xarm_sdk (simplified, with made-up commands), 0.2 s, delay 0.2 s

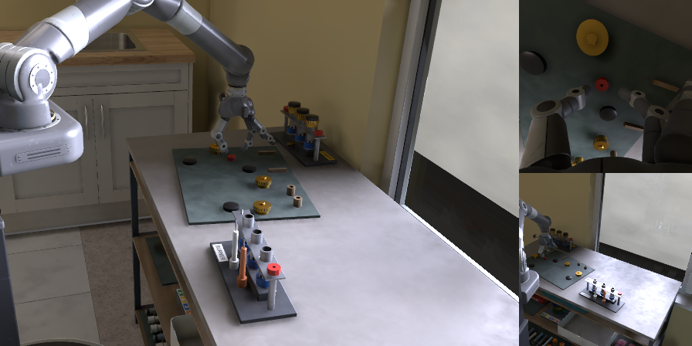R 726 121 57, 0 0 -100, 99 -14 0, 46, tips 0 -36 176, 30 125 157, 0 34 178, -30 125 157. Base. Camera -284 -1272 759, 57 71 -42, 80 -60 6
arm.set_servo_cartesian([725.7, 121.2, 56.9, 179.9, 0.1, 81.9])
arm.set_gripper_position(259)
arm.move_thumb(0.0, -36.0, 175.6)
arm.move_index(30.3, 124.8, 156.7)
arm.move_middle(0.0, 33.8, 178.1)
arm.move_ring(-30.3, 124.9, 156.9)
base.move(0.0, 0.0, 0.0)

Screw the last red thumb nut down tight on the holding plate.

arm.set_servo_cartesian([720.6, 123.1, 38.9, 179.9, 0.1, 82.4])
arm.set_gripper_position(189)
arm.move_thumb(0.0, -29.8, 175.6)
arm.move_index(30.3, 124.9, 156.6)
arm.move_middle(0.0, 25.5, 178.1)
arm.move_ring(-30.3, 124.9, 157.0)
